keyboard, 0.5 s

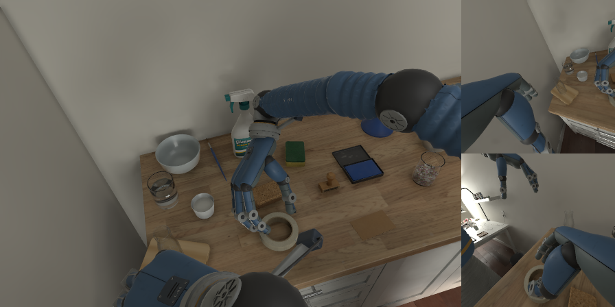R 50 779 482, 38 75 -54, -82 0 -58, 69, tips 26 27 198, 37 122 199, 7 123 199, -22 123 194. L -111 570 173, 0 100 0, 86 0 -51, 154, tips 26 17 196, 37 -167 198, 7 -168 200, -22 -169 194. Camera 1775, -7 73 68, 100 10 0

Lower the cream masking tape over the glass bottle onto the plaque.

R> z24 thumb 1 -37 1 index -9 40 0 middle 3 -53 -64 ring 2 -55 -52
